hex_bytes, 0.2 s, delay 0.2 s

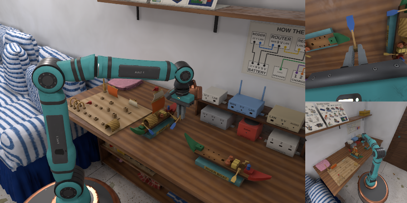R 133 630 1006, 2 100 -1, -76 2 65, 11. Base. Camera 1609, 0 48 88, 100 1 0

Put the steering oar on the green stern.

7FB645928800800800FFF800800800
